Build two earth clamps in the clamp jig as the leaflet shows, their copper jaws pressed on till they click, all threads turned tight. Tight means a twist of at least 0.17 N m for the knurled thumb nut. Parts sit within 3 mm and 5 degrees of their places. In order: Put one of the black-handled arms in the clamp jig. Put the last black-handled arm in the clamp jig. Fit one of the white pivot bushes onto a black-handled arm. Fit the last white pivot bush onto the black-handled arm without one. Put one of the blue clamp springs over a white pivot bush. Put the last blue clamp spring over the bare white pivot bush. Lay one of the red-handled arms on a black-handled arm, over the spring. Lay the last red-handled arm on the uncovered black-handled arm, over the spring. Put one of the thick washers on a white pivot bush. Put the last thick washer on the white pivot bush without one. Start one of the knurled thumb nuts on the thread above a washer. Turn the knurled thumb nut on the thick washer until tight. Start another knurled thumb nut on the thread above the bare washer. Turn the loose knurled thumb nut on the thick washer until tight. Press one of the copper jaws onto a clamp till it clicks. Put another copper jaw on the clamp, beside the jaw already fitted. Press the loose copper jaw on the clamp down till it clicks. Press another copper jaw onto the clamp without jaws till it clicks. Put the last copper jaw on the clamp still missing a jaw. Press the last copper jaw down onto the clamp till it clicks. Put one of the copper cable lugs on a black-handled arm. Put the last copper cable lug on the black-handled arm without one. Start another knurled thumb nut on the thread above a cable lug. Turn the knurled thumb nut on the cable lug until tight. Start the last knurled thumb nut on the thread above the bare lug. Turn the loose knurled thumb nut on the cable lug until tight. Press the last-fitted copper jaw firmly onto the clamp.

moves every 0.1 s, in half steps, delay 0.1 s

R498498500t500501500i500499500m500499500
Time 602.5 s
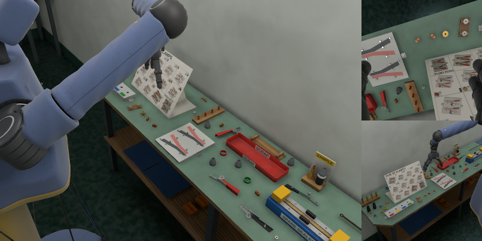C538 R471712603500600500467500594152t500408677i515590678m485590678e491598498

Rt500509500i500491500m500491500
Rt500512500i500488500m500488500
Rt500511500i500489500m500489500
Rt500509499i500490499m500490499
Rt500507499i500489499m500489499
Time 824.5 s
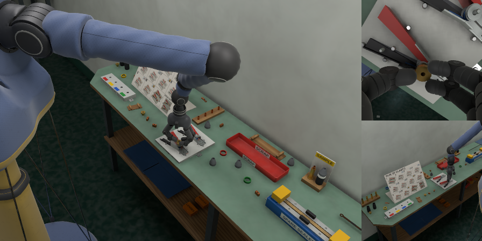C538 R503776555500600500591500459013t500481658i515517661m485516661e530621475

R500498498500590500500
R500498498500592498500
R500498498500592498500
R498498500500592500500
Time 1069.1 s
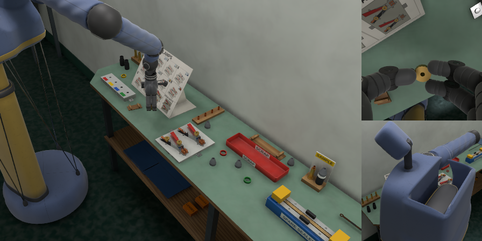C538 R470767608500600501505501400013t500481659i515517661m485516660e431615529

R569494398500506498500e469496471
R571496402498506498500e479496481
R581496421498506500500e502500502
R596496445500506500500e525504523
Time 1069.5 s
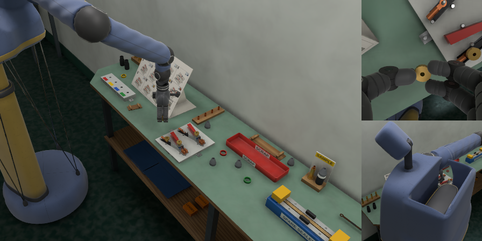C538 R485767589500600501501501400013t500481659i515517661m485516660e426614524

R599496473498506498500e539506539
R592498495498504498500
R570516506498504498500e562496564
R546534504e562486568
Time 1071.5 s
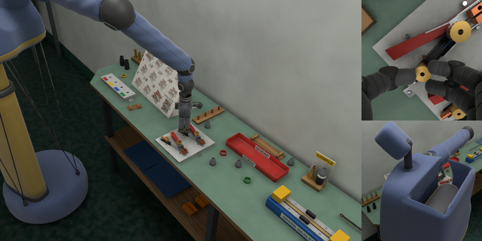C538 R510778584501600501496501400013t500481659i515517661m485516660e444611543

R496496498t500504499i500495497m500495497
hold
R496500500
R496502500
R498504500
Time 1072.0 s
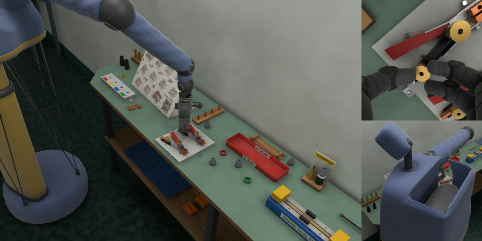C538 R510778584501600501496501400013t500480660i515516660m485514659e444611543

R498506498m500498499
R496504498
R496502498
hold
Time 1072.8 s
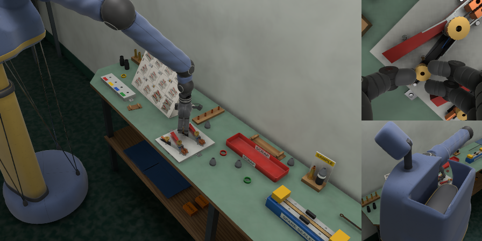C538 R510779584501600501478501403013t500481659i515517660m485515659e444612544

R498502500500586500500e504512510
R498502500500594500500
R498502500500596500500
R498502500500596500500
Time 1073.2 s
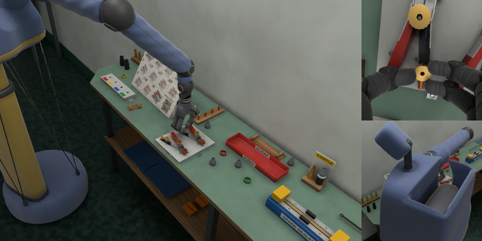C538 R510779584501600501421501439013t500481659i515517660m485515659e444613543

R498502498500594500500e506512510
R498502498500594500500
R498502498500596500500
R496502498500596500500e508510512
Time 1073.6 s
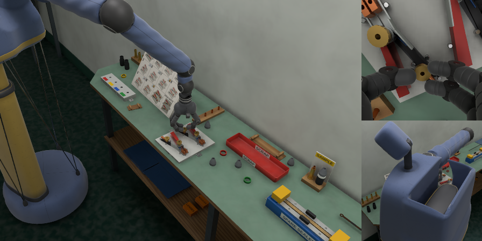C538 R511779584501600500400501506013t500481659i515517660m485515659e443614543

R496502498500596500500
R496502498500596500500e508510512
R496502498500594502500
R496502498500594502500e506510512
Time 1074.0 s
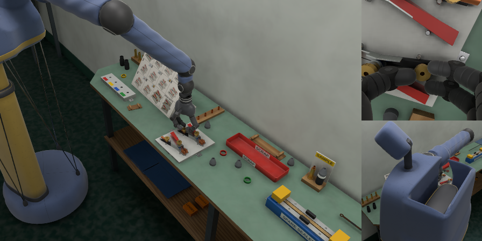C538 R511779584500600499429501571013t500481659i515517660m485515659e443616542

R496502498500596500500
R496502498500598500500e504512508
R494502498500598500500
R494502498500598500500
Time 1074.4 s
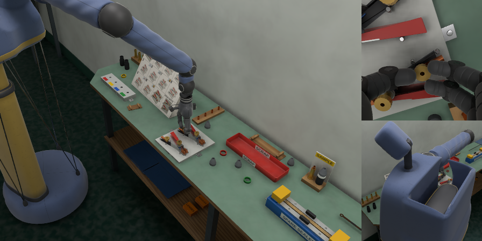C538 R511779583500600499496501600013t500481659i515517660m485515659e442618541

R494502498500598500500e504516506
R494502500500600500500
R494502500500600500500
R494502500500600500500e496516500
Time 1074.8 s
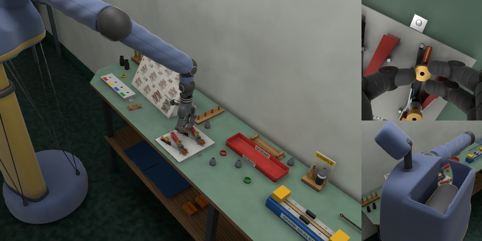C538 R510779583499600499565501576013t500481659i515517660m485515659e441621540

R494502500500600500500
R494502500500600500500e492522496
R494502500500598498500
R494502500500596498500
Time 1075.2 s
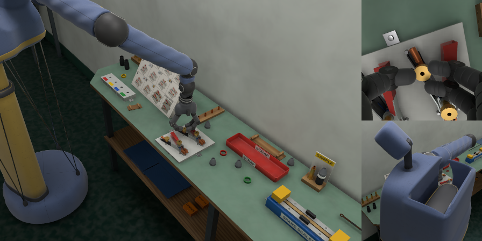C538 R510779583499600500598501520013t500481659i515517660m485515659e438625537

R494502500500594500500
R494502502500580500500e504510506
R494502502500562500500t500504498i500495498m500497499
R496502500500534500500t500501500i500498500m500499500
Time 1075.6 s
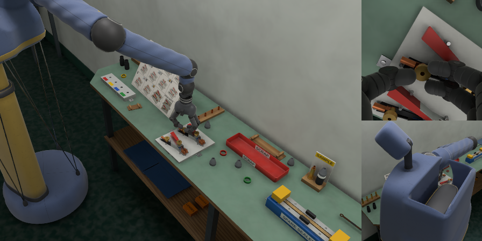C538 R510779583499600501588501453013t500481659i515517660m485515659e435629535

R496502500t500499500i500501500m500501500
Rt500498500i500502500m500502500
R496502500500496500500t500497500i500503500m500503500
R496500500500476500500i500502500m500502500
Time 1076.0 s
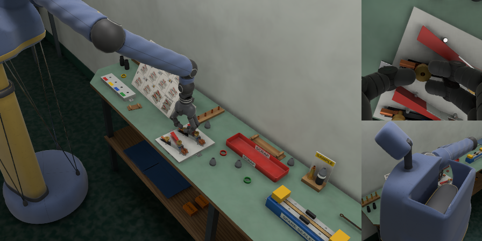C538 R510780583499600501586501450015t500480658i515518660m485516659e435630535

R496496500500452500500
R496494500500428500500
R496494500500410500500m500501500
R498496500502402500500t500501500m500502501e525476525
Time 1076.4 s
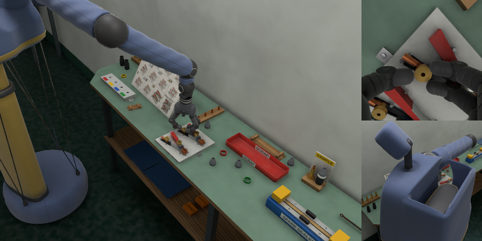C538 R510780583499600500600501500019t500478658i515520660m485518659e439624538

R498498500502402500500
R498496500500402500500
R496496498500402500500e521484523
R498496500500402500500
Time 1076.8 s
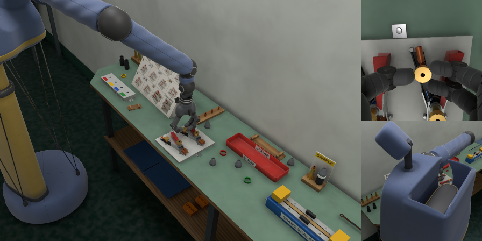C538 R510780583498600500572501569019t500479658i515520660m485519660e441620540

R498496500500404500500
R496496500500406500500e517494519
R498496500500406500500
R498496500500406500500
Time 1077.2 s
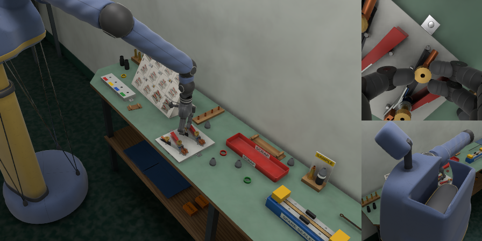C538 R510780583499600499507501600019t500479658i515520660m485519660e443617542

R496498498500406500500
R498496500502406500500e510496514
R498496500500406500500
R498496500500406498500
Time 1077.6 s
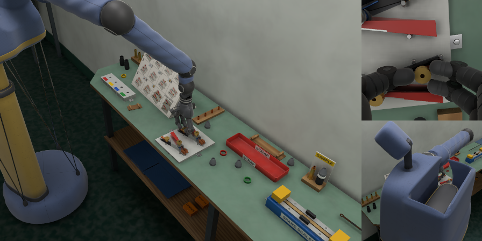C538 R511780583500600499439501579019t500479658i515520660m485519660e444615543

R498496500500406500500e510500514
R498496502500406500500
R498496502500406500500
R496496500500406500500
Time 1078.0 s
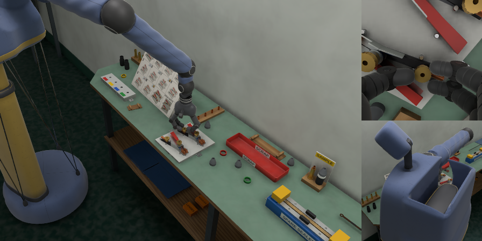C538 R511780584501600499404501527019t500479658i515520660m485519660e444615544

R496496500500406500500
R496496500500406500500e508502512
R496496502500406500500
R496496500502406500500
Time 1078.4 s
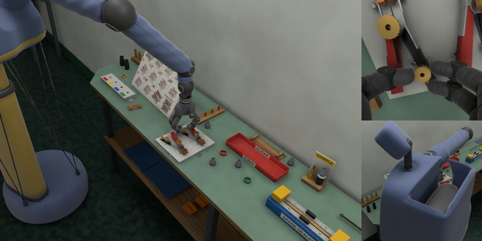C538 R511780584501600500414501449019t500479658i515520660m485519660e445613544

R496498498500406500500
R496498500500406500500
R496496502500406500500e508502514
R496496498500406500500
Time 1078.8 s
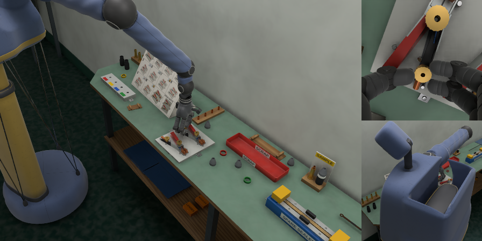C538 R510780584501600500470501404019t500479658i515520660m485519660e445611545

R496496498502406500500
R496496498500406500500e510504514
R496496500500414500500t500505500i500495500m500495500
R498496500500430500500t500501500
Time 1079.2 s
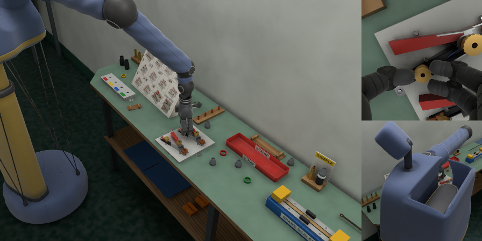C538 R510780584500600501539501408017t500480658i515519660m485519660e446611546

R496496498500452500500t500499500i500495500m500499500
R496496500500478500500t500500499i500499500
R498498500500494500500t500503499i500498499m500499499
Rt500504499i500498498m500498499
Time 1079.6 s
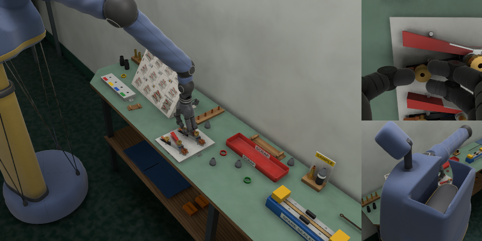C538 R510780584500600501559501419015t500480658i515517661m485517660e446610547

Rt500503499
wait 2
R498496500500524500500
R498496500500550500500
R498498500500570498500t500503499m500497499e502514504
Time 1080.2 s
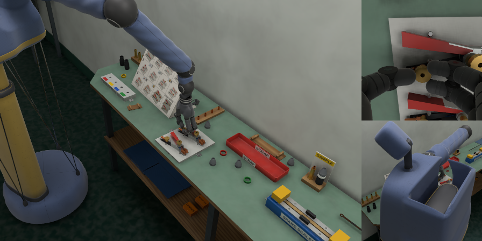C538 R510780584500600501548501412014t500480658i515517660m485517660e446610547

R498498500500586498500
R498496498502594500500
R498498498500594500500i500497499
R498498500500594500500t500504498m500496498
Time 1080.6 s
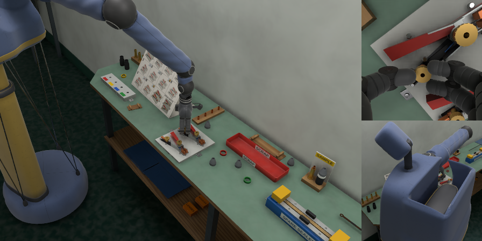C538 R510780584500600501484501401014t500480658i515517660m485517660e446611546

R498498500500594498500e502512506
R498498498500594498500
R498498498500594500500
R498498498500594500500
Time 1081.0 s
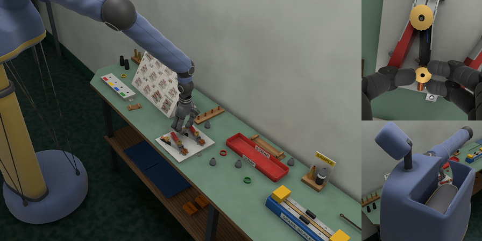C538 R511780584501600500423501437014t500481658i515516660m485517660e445612545

R498498500500594500500
R496498498500594500500
R496498498500596500500t500505498i500496499m500495498
R496498498500596500500
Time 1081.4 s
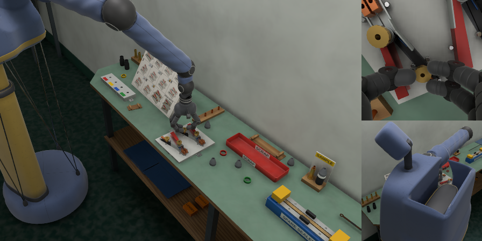C538 R511780583501600499400501504014t500481658i515516660m485517660e445613545

R496498498500594500500
R496498498500594498500e498522500
R496498498500594498500
R496498498500604500500
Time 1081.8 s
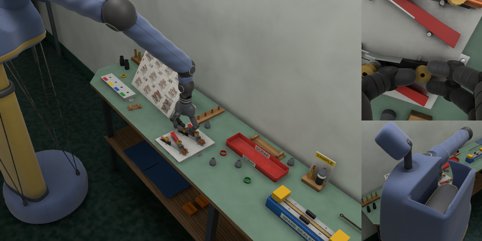C538 R510780583500600499425501566014t500481658i515516660m485517660e444615543

R496498498500600500500e506514510
R496498500500596500500
R496498500500600500500t500506498i500496498m500494497e502512506
R496498500500596500500
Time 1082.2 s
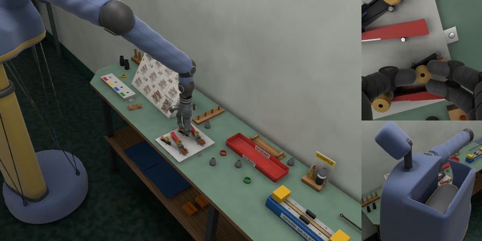C538 R510780583499600499493501600014t500481658i515516661m485517660e443617542

R496500500500594500500
R494500500500594500500e504514506
R494500500500596500500
R494500500500598500500
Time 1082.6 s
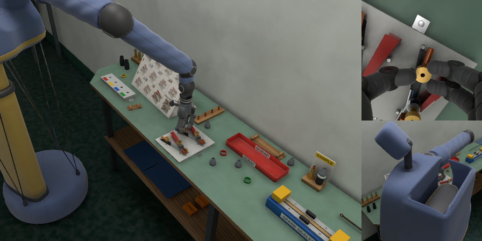C538 R510780583499600499553501585014t500481658i515516661m485518660e442619541

R496500500500600500500e502516504
R496500502500598500500
R496500500500598500500e498520500
R496500500500598500500
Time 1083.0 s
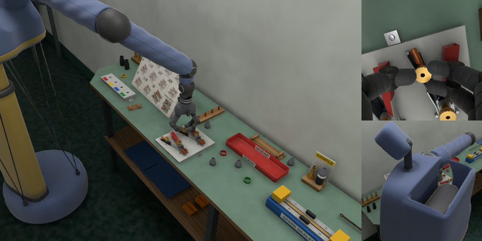C538 R510780584499600500597501525014t500481658i515516660m485518660e440622539

R496500500500590500500
R496500500500574500500e510498512
R496500500500550500500t500503499i500497499m500496498e519484519
Rt500501500i500499500m500499500e519484519
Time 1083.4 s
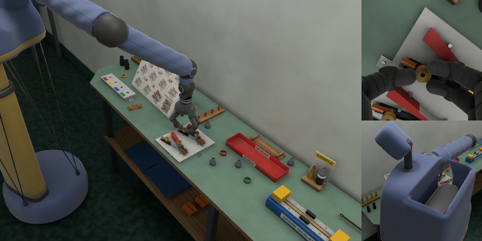C538 R510780584499600501589501455014t500481658i515517660m485518660e439624538

Rt500499500i500501500m500501500e517482519
Rt500497500i500503500m500503500
R496500500500488500500
R496498500500466500500
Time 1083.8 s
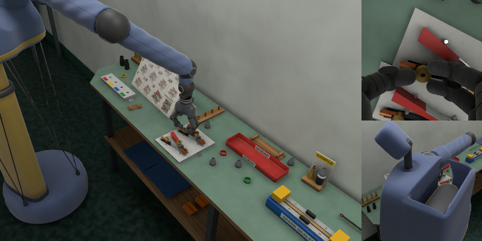C538 R510781584499600501588502452017t500479658i515518660m485519660e440622539

R496494500500442498500
R494494498500422500500i500501500
R496496498500410500500
R498496500500406500500
